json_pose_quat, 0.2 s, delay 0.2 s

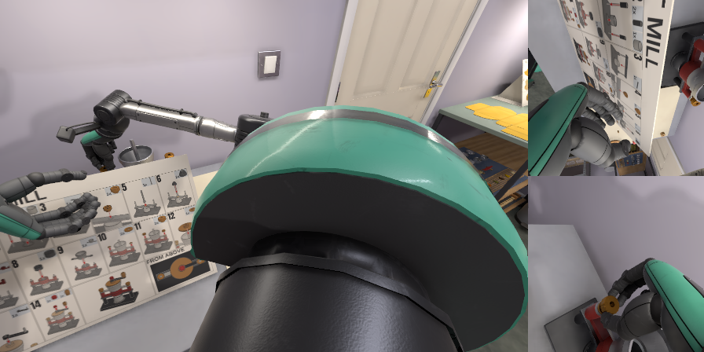R 599 -467 157, 3 0 -100, 98 -17 3, 19, tips 18 28 125, 21 65 126, 5 59 125, -10 42 62, -22 41 56. L 419 -287 283, -27 -95 -17, 1 -18 98, 30, tips 15 -24 124, 21 -69 126, 4 -69 125, -12 -70 122, -28 -72 109. Base. Head -73 38. Camera 44 -83 565, 20 -76 -62, -96 -29 4
{"right": {"position": [0.599, -0.467, 0.157], "rotation": [0.009, 0.765, 0.644, 0.014], "gripper": 0.019, "thumb": [0.018, 0.028, 0.125], "index": [0.021, 0.065, 0.126], "middle": [0.005, 0.059, 0.125], "ring": [-0.010, 0.042, 0.062], "little": [-0.022, 0.041, 0.056]}, "left": {"position": [0.419, -0.287, 0.283], "rotation": [0.634, 0.761, -0.084, -0.110], "gripper": 0.030, "thumb": [0.015, -0.024, 0.124], "index": [0.021, -0.069, 0.126], "middle": [0.004, -0.069, 0.125], "ring": [-0.012, -0.070, 0.122], "little": [-0.028, -0.072, 0.109]}, "base": [0.000, 0.000, 0.000], "head": [-1.279, 0.660]}

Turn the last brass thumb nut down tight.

{"right": {"position": [0.599, -0.466, 0.157], "gripper": 0.026, "thumb": [0.021, 0.024, 0.124], "index": [0.019, 0.071, 0.125], "middle": [-0.001, 0.062, 0.125], "ring": [-0.010, 0.042, 0.063]}, "left": {"position": [0.419, -0.286, 0.283], "index": [0.021, -0.068, 0.125], "little": [-0.027, -0.072, 0.109]}}
